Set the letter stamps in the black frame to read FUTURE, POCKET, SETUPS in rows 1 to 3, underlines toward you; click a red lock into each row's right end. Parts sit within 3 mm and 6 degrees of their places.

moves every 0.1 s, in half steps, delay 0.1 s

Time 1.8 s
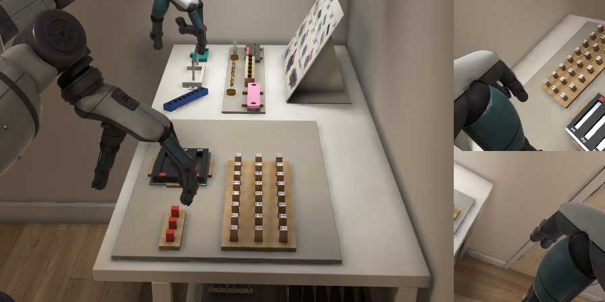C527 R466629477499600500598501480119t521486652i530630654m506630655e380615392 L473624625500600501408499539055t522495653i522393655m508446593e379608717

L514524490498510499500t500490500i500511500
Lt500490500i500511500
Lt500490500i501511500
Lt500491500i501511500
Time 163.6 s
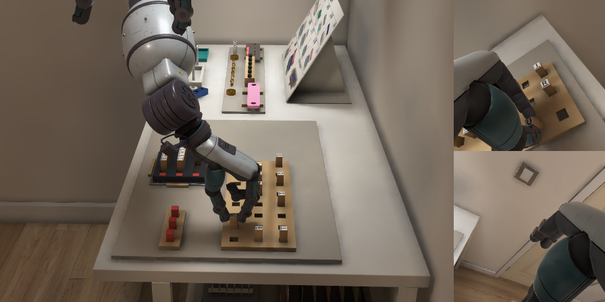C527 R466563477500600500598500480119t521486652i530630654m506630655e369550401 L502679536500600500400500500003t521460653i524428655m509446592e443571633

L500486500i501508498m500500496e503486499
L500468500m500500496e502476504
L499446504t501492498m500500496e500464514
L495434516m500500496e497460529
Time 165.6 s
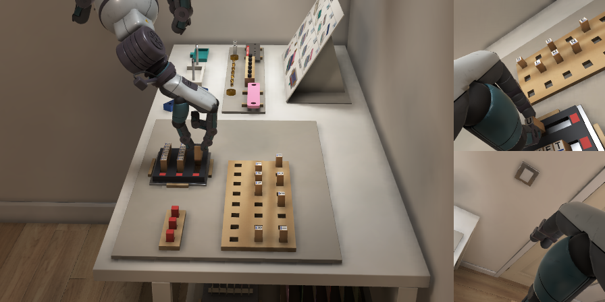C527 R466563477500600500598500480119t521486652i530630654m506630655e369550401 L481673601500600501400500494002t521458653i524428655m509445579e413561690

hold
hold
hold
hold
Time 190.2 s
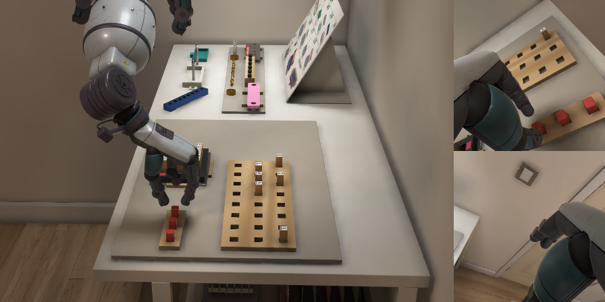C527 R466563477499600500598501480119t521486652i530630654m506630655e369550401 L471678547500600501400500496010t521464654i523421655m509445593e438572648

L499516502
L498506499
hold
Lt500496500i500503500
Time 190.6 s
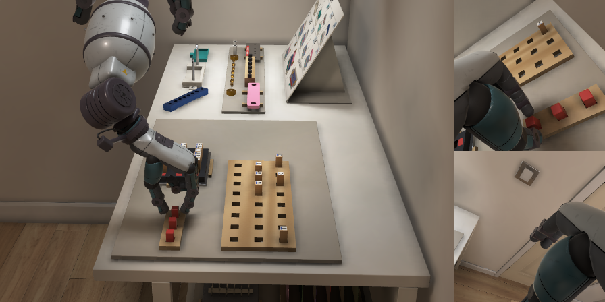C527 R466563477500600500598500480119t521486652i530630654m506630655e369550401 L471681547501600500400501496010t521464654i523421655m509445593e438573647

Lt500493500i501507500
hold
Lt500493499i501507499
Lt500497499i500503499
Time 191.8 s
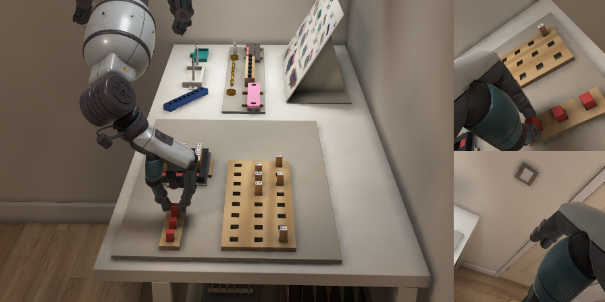C527 R466563477500600500598500480119t521486652i530630654m506630655e369551401 L471679547501600500400501496000t521457653i524427655m509446586e438571648

L511460548501498503500m500500496e485464545
L518480571e474474562
L522498594502496501500m500500497e465484575
L524502602500496500500m500499498e460484579
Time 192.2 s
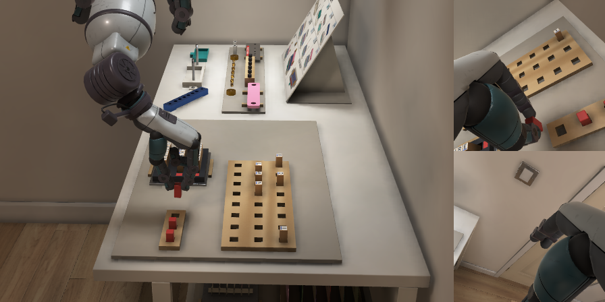C527 R466563476500600500598500480119t521486652i530630654m506630655e369550401 L474671558500600500400500495000t521457653i524427655m509446581e433565661

L526500606500496500500e456484581
L525500600e455486576
L520506590500498500500e458492563
L517512576500498500500e464494551
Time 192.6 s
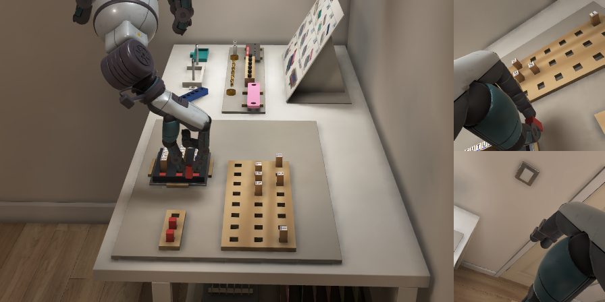C527 R466563477500600500598500480119t521486652i530630654m506630655e369550401 L478671579500600500400500493001t521457653i524427655m509445579e425562676

L510518557
L506522538
L502514518
L501506506
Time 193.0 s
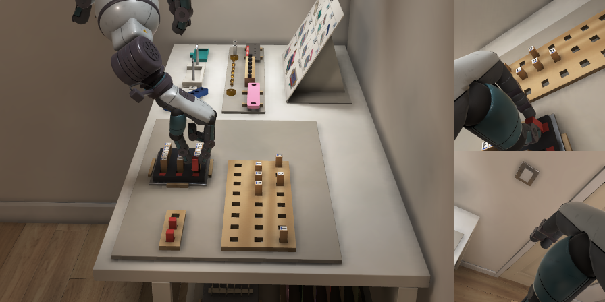C527 R466563477500600500598500480119t521486652i530630654m506630655e369550401 L480674589500600500400500492001t521457653i524427655m509445579e421562681

L500500500
hold
hold
L502500501500496500500
L502500504500494500500
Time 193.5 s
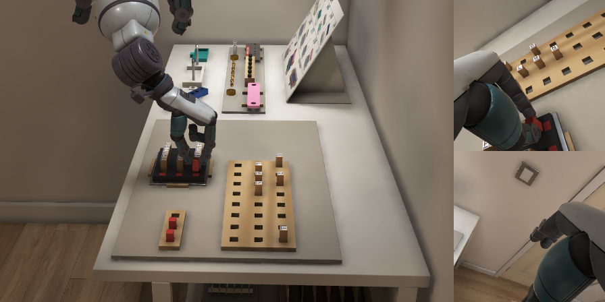C527 R466563477500600500598500480119t521486652i530630654m506630655e369550401 L480675590500600500400500492001t521457653i524427655m509445579e420563681

L501504506
L499506504
L499508502t502491498m500499499
L500510500
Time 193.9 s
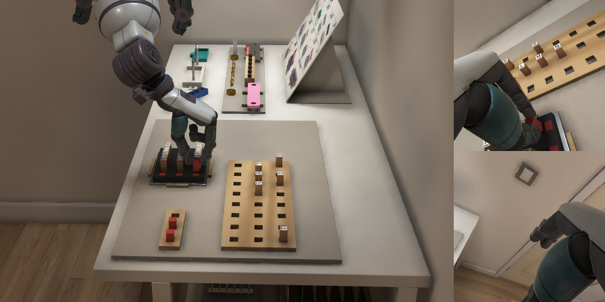C527 R466563477500600500598500480119t521486652i530630654m506630655e369550401 L480676590500600500401500489001t521457653i524427655m509445579e420563681

L500514500
L501514498
L499512497
L499510497
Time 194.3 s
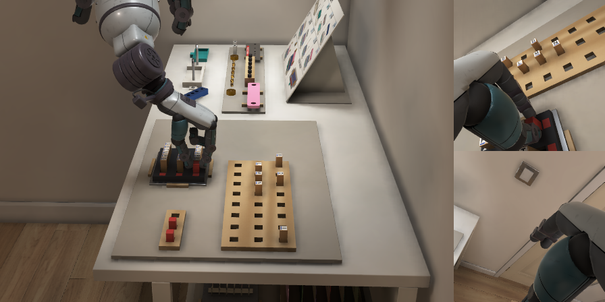C527 R466563477500600500598500480119t521486652i530630654m506630655e369550401 L481678590500600500401500489001t521457654i524427655m509444579e421565680

hold
hold
hold
L500502500
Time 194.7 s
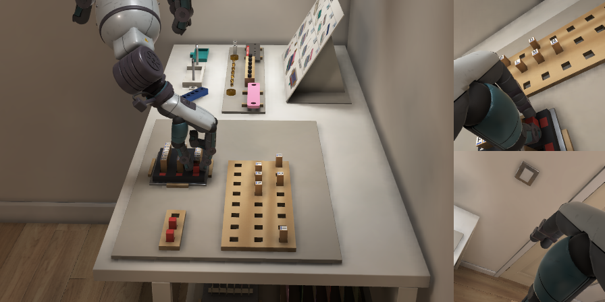C527 R466563477500600500598500480119t521486652i530630654m506630655e369550401 L480679590500600500401500489001t521457654i524427655m509444579e421565680

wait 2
Lt502493498i501507498
Lt500497499i500502499
Lt500501500i500499500
hold
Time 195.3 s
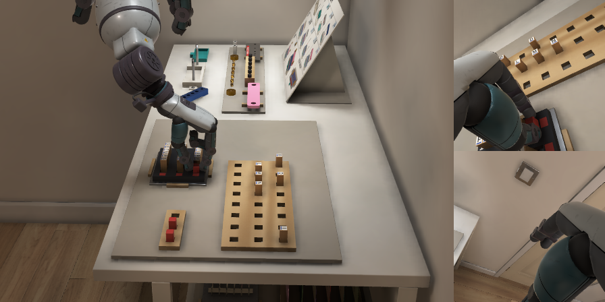C527 R466563477500600500598500480119t521486652i530630654m506630655e369550401 L480679590500600500401500489002t521458653i524427655m509444579e421565680

L500500500t500501500
Lt500501500i500499500
Lt501503500i500497500
Lt501506500i499493500m500502503
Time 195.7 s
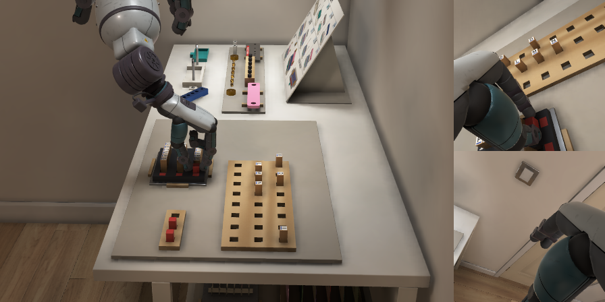C527 R466563477500600500598500480119t521486652i530630654m506630655e369550401 L480679590500600500401500489005t521460654i524425655m509444579e421566680

Lt500504500i499495500m500501504
Lt500501500i499498500m500501509
Lm500499506
Lm500500503
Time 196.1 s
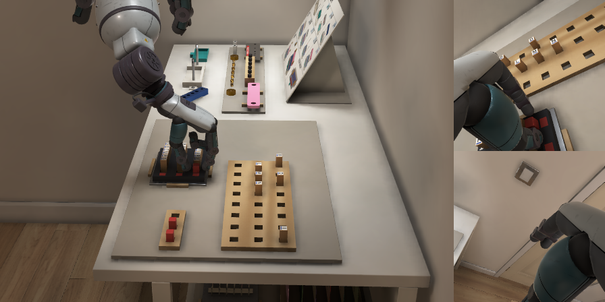C527 R466563477500600500598500480119t521486652i530630654m506630655e369550401 L480679590500600500401500489011t521464654i523420655m509445585e421566680

L498500499m500500503
L498498496m500500503e505494496
L498492496e505490496
L498476492m500500503
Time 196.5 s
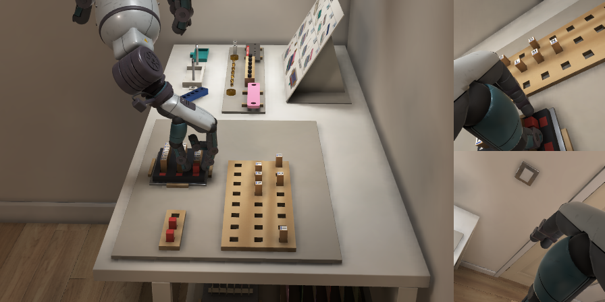C527 R466563477500600500598500480119t521486652i530630654m506630655e369551401 L480679590500600500401500489010t522463654i523420655m509445589e421565680

L498462484
L494462462
L489474437m500500502e528494461
L484488412500502500500e544502438
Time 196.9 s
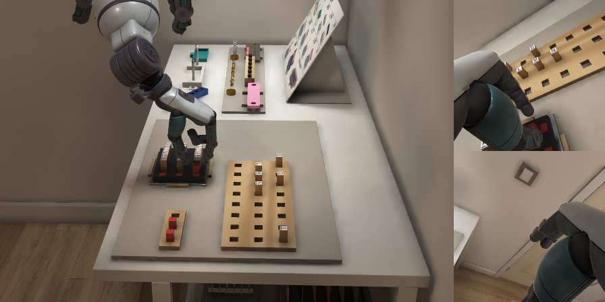C527 R466563477500600500598500480119t521486652i530630654m506630655e369550401 L479672585500600500401500489010t522463654i523420655m509445592e424563677

L483496395500504500500e550512420
L479504386e553518413
L481500384500504500500e549516408
L479498386500506500500e543514406
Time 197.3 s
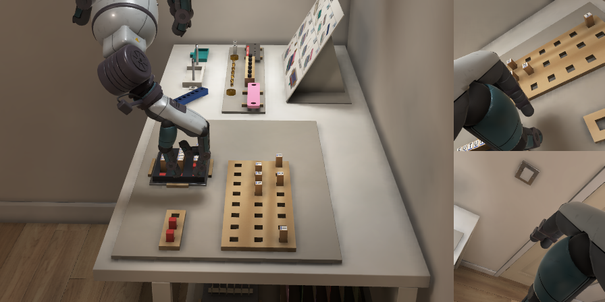C527 R466563477499600500598501480119t521486652i530630654m506630655e369550401 L476672564500600500400500491010t522463654i523420655m509445593e434565660

L478502392500506500500e537516407
L482502404500506500500e531516417
L485506421e524516432
L490512443e514516449
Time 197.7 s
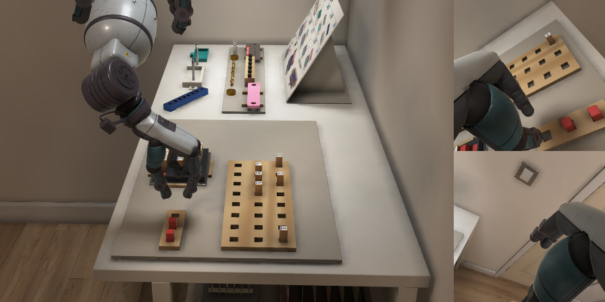C527 R466563477499600500598501480119t521486652i530630654m506630655e369550401 L472672543500600501400500495010t522463654i523420655m509445593e440568643

L493520464e509518465
L497516483
hold
hold
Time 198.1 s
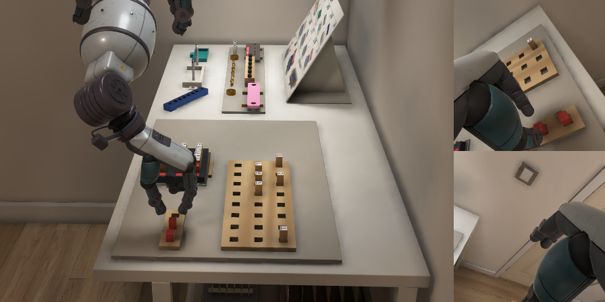C527 R466563477499600500598501480119t521486652i530630654m506630655e369551401 L471675536499600501400499495010t522463654i523420655m509445593e442571638

hold
hold
hold
L500514500
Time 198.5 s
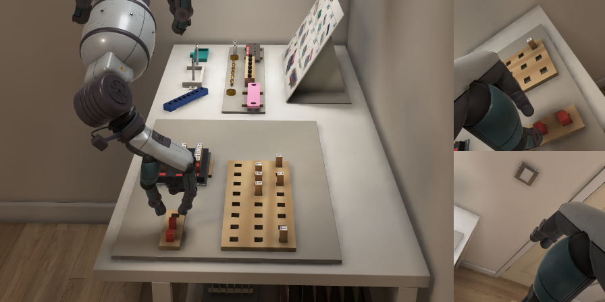C527 R466563477500600500598500480119t521486652i530630654m506630655e369550401 L471675536500600500400500495010t522463654i523420655m509445593e442571638

L499526502499502497500
L497532501
L500524500
L501512498
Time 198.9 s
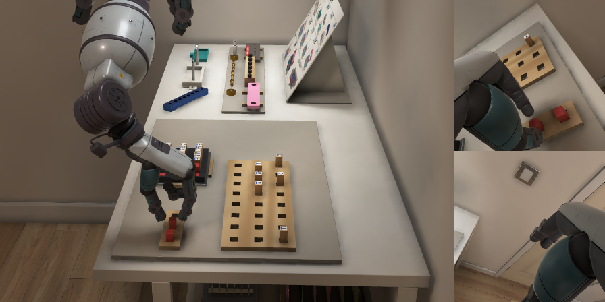C527 R466563477500600500598500480119t521486652i530630654m506630655e369550401 L470680536501600500400501496010t522463654i523420655m509445593e441574638

L500506500
hold
Lt500497500i501503500
Lt500494500i501507500
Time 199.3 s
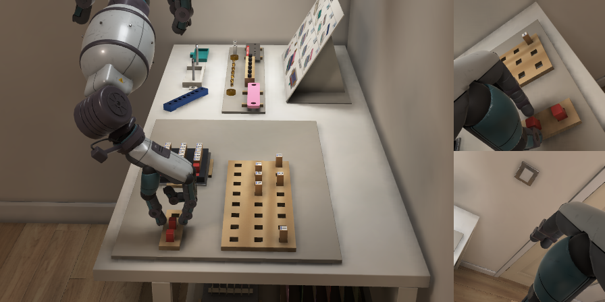C527 R466563477500600500598500480119t521486652i530630654m506630655e369550401 L471681536501600500400501496010t522463654i523421655m509445593e441575638

Lt500494500
Lt500494500i501507500
Lt500498499i500503499
Lt500495498i501506498m500500498
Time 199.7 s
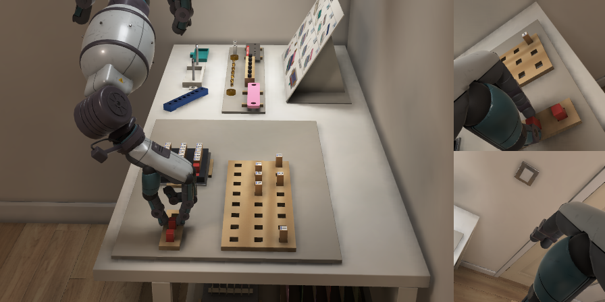C527 R466563477500600500598500480119t521486652i530630654m506630655e369550401 L471681536501600500400501496002t522458654i524426656m509445593e441575638

Lt500491497i501509497m500501496
Lt501490497i502510497
L500498500t501490497i501511497m500500496
L500486500m500500496e503486499
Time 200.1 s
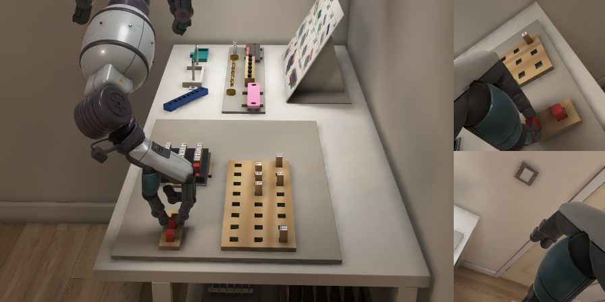C527 R466563477500600500598500480119t521486652i530630654m506630655e369550401 L471681536501600500400501496000t521457653i524427655m509446589e441575638

L499474502m500500496e502478504
L500456507m500500496e500470514
L500450522e497466529
L501460549m500500496e489470550
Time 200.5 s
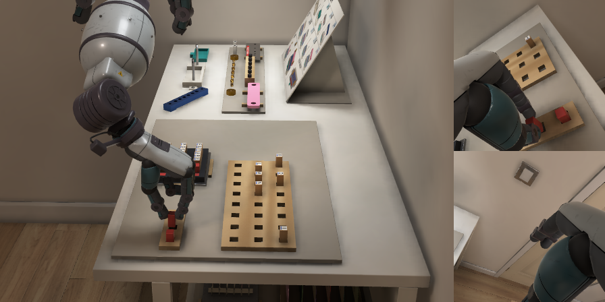C527 R466563477500600500598500480119t521486652i530630654m506630655e369550401 L471675537501600500400501496000t521457653i524428655m509446584e441569641

L501482575501498503500e480480571
L502494595m500500496e471484584
L501500604501496503500e462486590
L502500606500496500500m500499498e457484591
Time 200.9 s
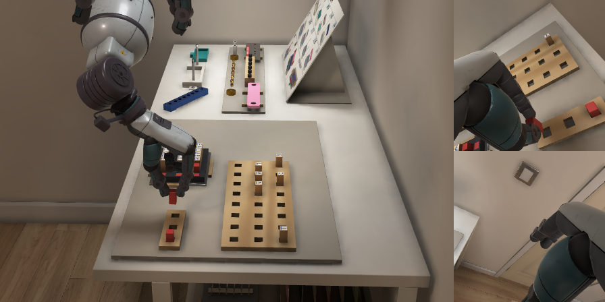C527 R466563477500600500598500480119t521486652i530630654m506630655e369551401 L471671550500600500400500495000t521458653i524428655m509446581e438566652

L503498608500496500500e452484591
L499504607e450486590
L502502602502496501500e449486584
L503506590e451490571
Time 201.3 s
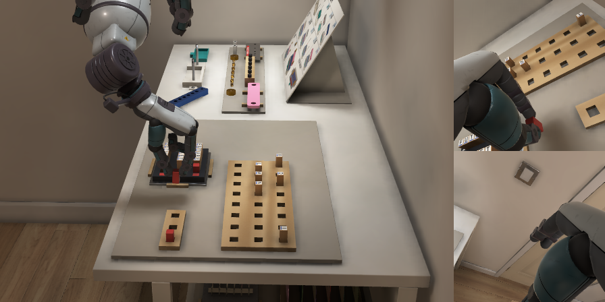C527 R466563477499600500598501480119t521486652i530630654m506630655e369551401 L471671572500600500400500493001t521457653i524428655m509445579e428563671

L501510578e457494558
L499520557e469502540
L499522538e479506525
L502514518e491504511
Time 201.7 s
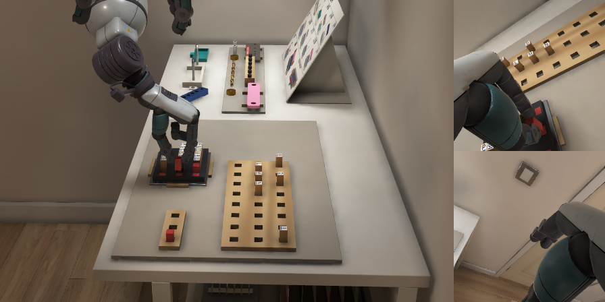C527 R466563477499600500598501480119t521486652i530630654m506630655e369550401 L471674588500600500400500492001t521457653i524428655m509445579e419563683

hold
hold
hold
hold
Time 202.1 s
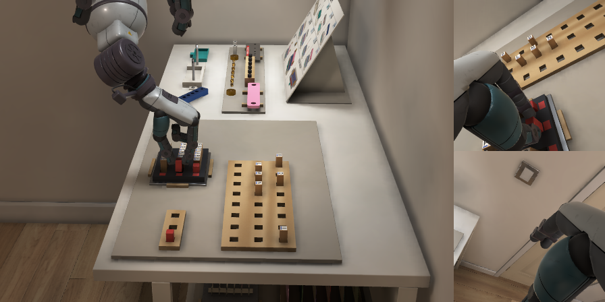C527 R466563477500600500598500480119t521486652i530630654m506630655e369550401 L471675590500600501400500492001t521457653i524428655m509445579e418563684

L499502502499502494500
L499500504498504492500
L499502504500504493500
hold
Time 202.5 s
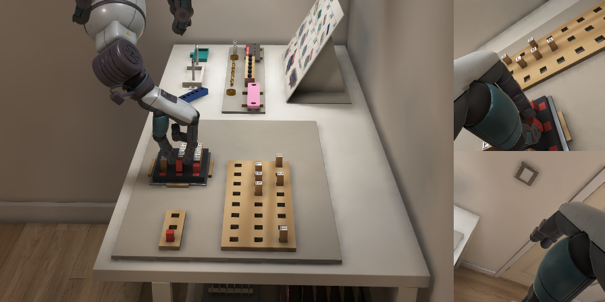C527 R466563477500600500598500480119t521486652i530630654m506630655e369550401 L471675590503600500400503493001t521457653i524428655m509445579e417564685

L500504500
L501504503
L501508503
L499510502
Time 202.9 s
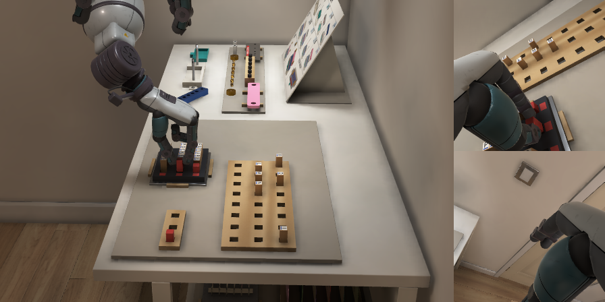C527 R466563477500600500598500480119t521486652i530630654m506630655e369550401 L471675591504600500400504494001t521457653i524428655m509445579e417564685

L498514499
L500514500
L501514498
L501510498
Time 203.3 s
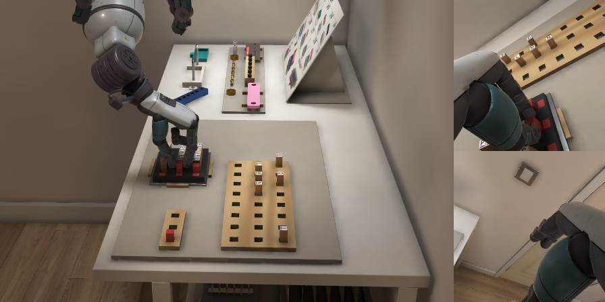C527 R466563477500600500598500480119t521486652i530630654m506630655e369550401 L471678591504600500400504494001t521457653i524428655m509445579e417566685

hold
hold
Lt502493498i501508497
Lt500498499i500503499
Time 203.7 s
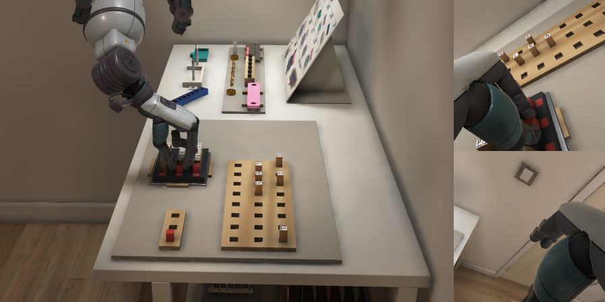C527 R466563477500600500598500480119t521486652i530630654m506630655e369550401 L471679591504600500400504494001t521458653i524428655m509445579e417566684

Lt500501500i500499500
hold
Li500499500
Lt500501500i500499500
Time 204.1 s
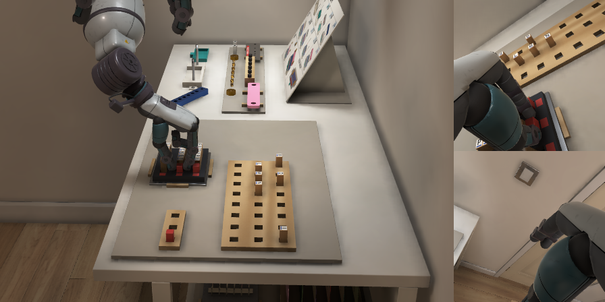C527 R466563477500600500598500480119t521486652i530630654m506630655e369550401 L471679591504600500400504494004t521459653i524426655m509445579e417566684

Lt500503500i499497500
Lt500506500i499493500m500501503
Lt500504500i499495500m500500505
Lm500503507
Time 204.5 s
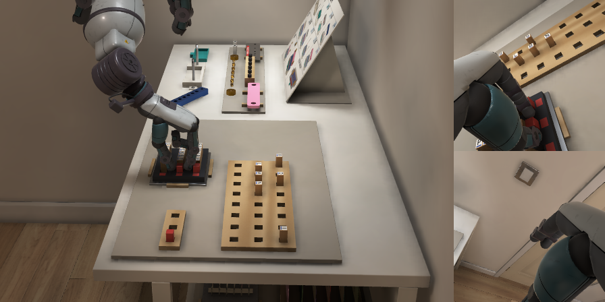C527 R466563477500600500598500480119t521486652i530630654m506630655e369550401 L471679591504600500400504494008t521462653i523423655m509445579e417566684

Lt501499500i500498500m500500508
L501500498
L499500497i500498500m499498504
L498498496i500497500m499500503
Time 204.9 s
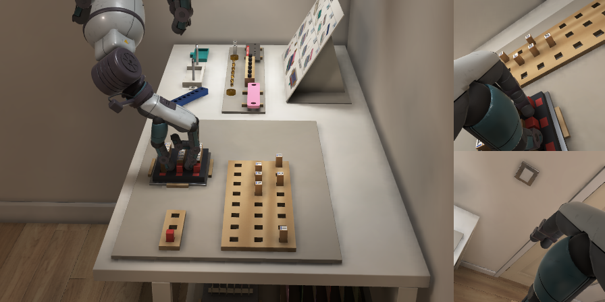C527 R466563477500600500598500480119t521486652i530630654m506630655e369550401 L471679591504600500400504494009t521464653i523422655m509446589e417566684

L498494496m500500503
L500478493e503484499
L500464486e505478496
L500462464i500501500m500500501e518482481
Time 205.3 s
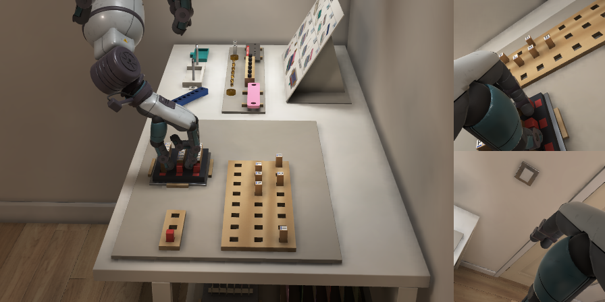C527 R466563477500600500598500480119t521486652i530630654m506630655e369550401 L471676589505600500400505494010t522463653i524419655m509446592e418564684

L497474438e534496460
L499488411e551506433
L500496395501500503500e560512417
L501500386e560514405
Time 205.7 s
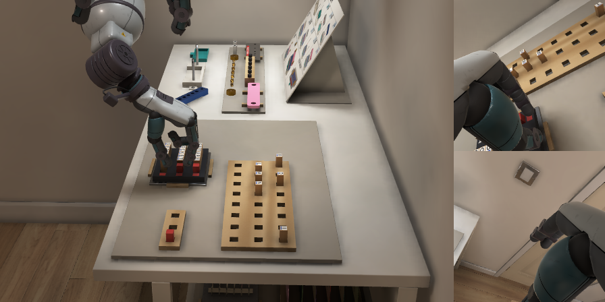C527 R466563477500600500598500480119t521486652i530630654m506630655e369550401 L470672576504600500400504494010t522463653i524420655m509446593e427564672

L499502385501502503500e556516400
L499498385e550514399
L497500385501502503500e544514397
L496502387e539516397
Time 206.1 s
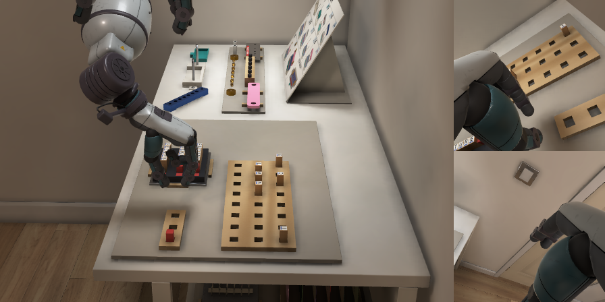C527 R466563477500600500598500480119t521486652i530630654m506630655e369550401 L471672553502600500400502495010t522463653i524420655m509446593e437568651

L499500389499502502500e533514402
L499502403499502502500e526514414
L501504422499500502500e517512430
L500510445
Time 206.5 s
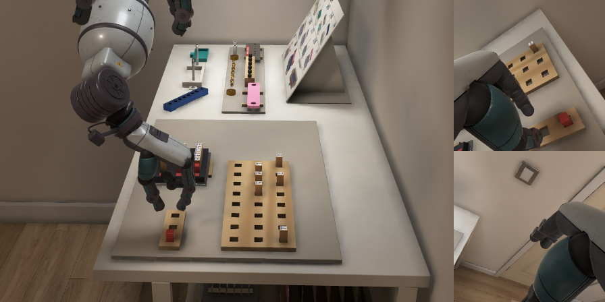C527 R466563476499600500598501480119t521486652i530630654m506630655e369550401 L470672532500600501400500496010t522463653i524420655m509446593e443570633

L499518466
L498516484
hold
L502500501
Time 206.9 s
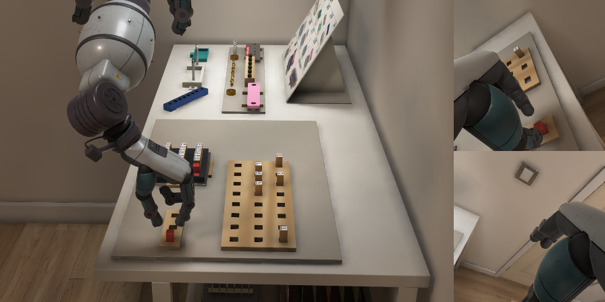C527 R466563477500600500598500480119t521486652i530630654m506630655e369550401 L470675525500600500400500495010t522463653i524420655m509446593e444573628

hold
hold
hold
L500514500
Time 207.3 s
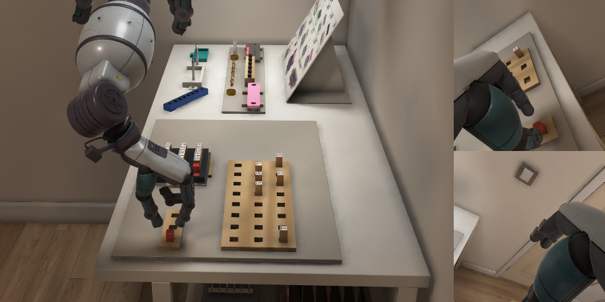C527 R466563477500600500598500480119t521486652i530630654m506630655e369550401 L470675525500600500400500495010t522463653i524420655m509446593e444573629

L500526500
L500532500
L500524500e500508493
L500514500e500502493
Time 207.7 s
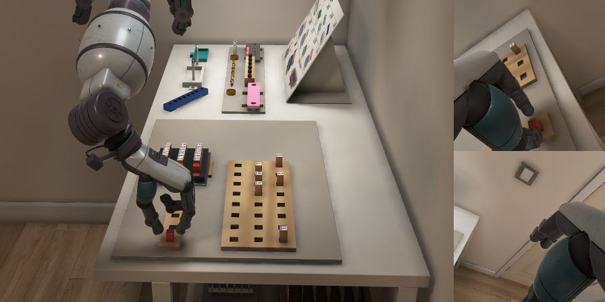C527 R466563477500600500598500480119t521486652i530630654m506630655e369550401 L470680525500600500400500495010t522463653i524420655m509446593e443576628

hold
hold
Lt500499500i500501500
Lt500495500i500504500
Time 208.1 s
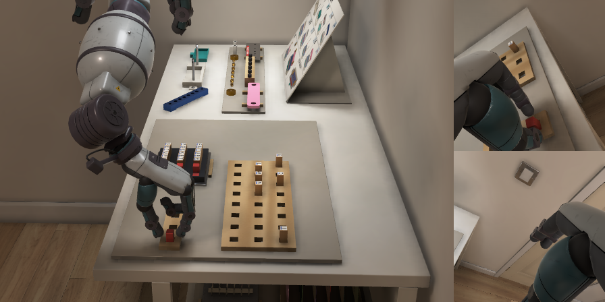C527 R466563477500600500598500480119t521486652i530630654m506630655e369550401 L470681525500600500400500495010t522463653i524421655m509446593e443576627

Li500504500
Lt499496500i500505500
Lt500496500i501505500
Lt500496500i501505500
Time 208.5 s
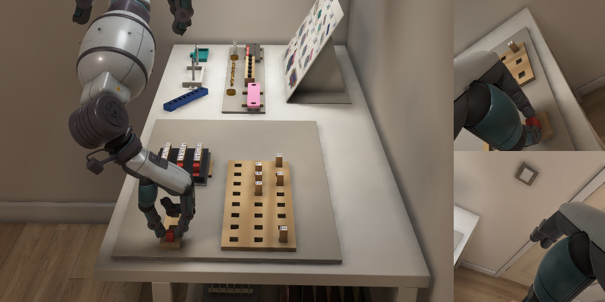C527 R466563477500600500598500480119t521486652i530630654m506630655e369550401 L470681525500600500400500495002t521458653i524425655m509446593e443576627

Lt500498499i500502499
Lt501495498i501505498m500500497
Lt501491497i501508497m500501496
Lm500501496
L500498500i501509498m500500496
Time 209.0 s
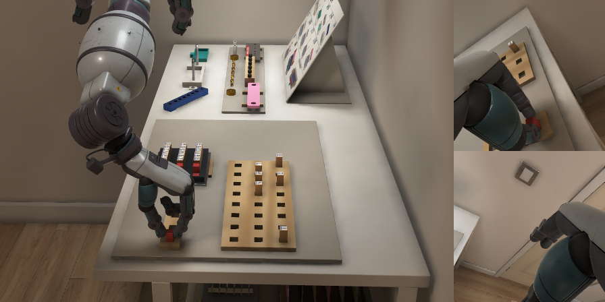C527 R466563477500600500598500480119t521486652i530630654m506630655e369550401 L470681525500600500400500495000t522457653i524427655m509446590e443576627

L500484500m500500496
L501470503m500500496
L498454518m500500496
L494450539e497464544
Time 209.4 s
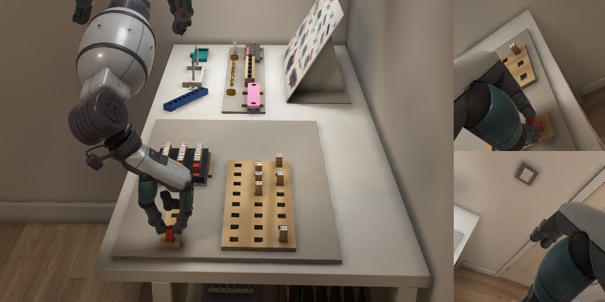C527 R466563477500600500598500480119t521486652i530630654m506630655e369550401 L470678525500600500400500495000t521457653i524427655m509446585e443575628

L490464570m500500496e489466567
L488486595e480476588
L484500614502498501500e468486603
L486500620i501508497m500499498e462486609
